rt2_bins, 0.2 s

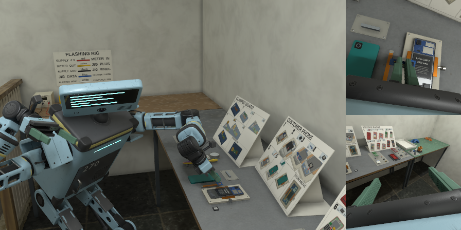R 376 -378 1171, 95 6 -30, 17 -92 35, 110. L 639 192 853, 42 45 -79, 72 -70 -1, 7. Base. Camera 1224 -974 1540, -55 79 -29, 83 56 -3

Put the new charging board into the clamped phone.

0 128 128 128 128 128 128 0 130 96 128 128 128 128 254 128 128 128
